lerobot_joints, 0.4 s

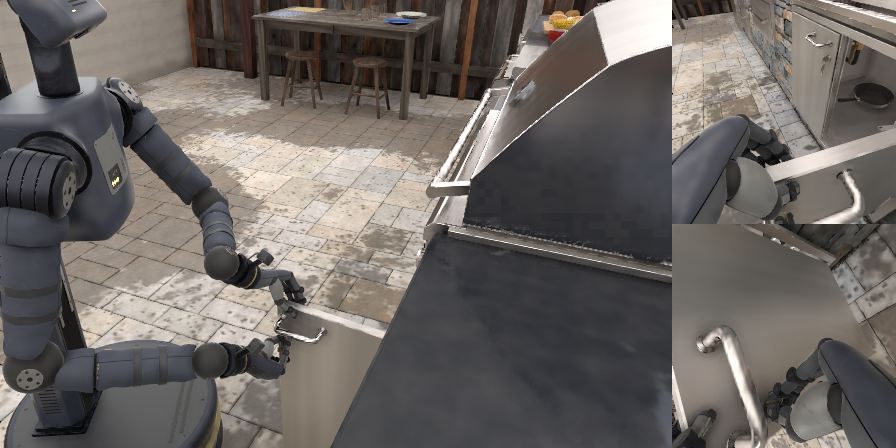R joints -13 14 -13 95 -126 31 -98, 463 -94 536, 43 90 -6, 53 -31 -79, 0, tips 16 33 124, 23 44 124, 6 45 124, -10 43 56, -22 42 51. L joints 37 0 -79 89 -11 -105 142, 491 -72 615, 47 -28 -84, -51 -86 -1, 14, tips 15 -32 123, 21 -61 124, 4 -62 126, -13 -63 121, -28 -62 110. Torso joints 513. Camera 480 -1029 1375, 9 87 -49, 100 -9 2
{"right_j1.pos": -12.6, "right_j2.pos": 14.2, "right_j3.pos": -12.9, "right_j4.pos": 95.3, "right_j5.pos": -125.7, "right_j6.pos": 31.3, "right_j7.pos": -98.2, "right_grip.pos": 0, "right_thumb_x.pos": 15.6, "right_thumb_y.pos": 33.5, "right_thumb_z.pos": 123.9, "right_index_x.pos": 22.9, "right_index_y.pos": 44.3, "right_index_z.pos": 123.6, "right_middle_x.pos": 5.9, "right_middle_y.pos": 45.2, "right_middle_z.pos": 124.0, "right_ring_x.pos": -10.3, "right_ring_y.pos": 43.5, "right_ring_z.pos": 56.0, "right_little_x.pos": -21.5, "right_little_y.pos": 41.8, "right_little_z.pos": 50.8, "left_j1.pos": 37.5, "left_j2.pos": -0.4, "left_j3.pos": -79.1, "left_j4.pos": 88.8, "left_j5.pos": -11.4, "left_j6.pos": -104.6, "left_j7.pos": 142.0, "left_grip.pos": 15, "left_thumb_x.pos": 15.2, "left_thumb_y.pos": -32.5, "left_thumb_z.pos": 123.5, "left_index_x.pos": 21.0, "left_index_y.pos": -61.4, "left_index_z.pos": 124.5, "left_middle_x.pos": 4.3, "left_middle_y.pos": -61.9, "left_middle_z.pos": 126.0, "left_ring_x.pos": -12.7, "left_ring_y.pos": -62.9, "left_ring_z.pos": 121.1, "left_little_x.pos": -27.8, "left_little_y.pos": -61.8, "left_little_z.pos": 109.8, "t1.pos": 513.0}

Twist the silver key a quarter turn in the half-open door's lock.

{"right_j1.pos": -8.5, "right_j2.pos": 14.9, "right_j3.pos": -11.1, "right_j4.pos": 93.9, "right_j5.pos": -121.2, "right_j6.pos": 48.0, "right_j7.pos": -82.9, "right_grip.pos": 0, "right_thumb_x.pos": 18.5, "right_thumb_y.pos": 64.3, "right_thumb_z.pos": 109.9, "right_index_x.pos": 18.5, "right_index_y.pos": 32.4, "right_index_z.pos": 118.0, "right_middle_x.pos": 4.3, "right_middle_y.pos": 31.3, "right_middle_z.pos": 115.1, "right_ring_x.pos": -10.5, "right_ring_y.pos": 43.7, "right_ring_z.pos": 55.6, "right_little_x.pos": -21.4, "right_little_y.pos": 41.4, "right_little_z.pos": 51.2, "left_j1.pos": 37.4, "left_j2.pos": -0.4, "left_j3.pos": -79.0, "left_j4.pos": 88.8, "left_j5.pos": -11.4, "left_j6.pos": -104.5, "left_j7.pos": 142.2, "left_grip.pos": 0, "left_thumb_x.pos": 18.4, "left_thumb_y.pos": -64.3, "left_thumb_z.pos": 108.6, "left_index_x.pos": 20.3, "left_index_y.pos": -47.5, "left_index_z.pos": 119.5, "left_middle_x.pos": 4.6, "left_middle_y.pos": -52.6, "left_middle_z.pos": 122.6, "left_ring_x.pos": -12.4, "left_ring_y.pos": -60.8, "left_ring_z.pos": 120.3, "left_little_x.pos": -27.6, "left_little_y.pos": -59.4, "left_little_z.pos": 109.4, "t1.pos": 513.0}
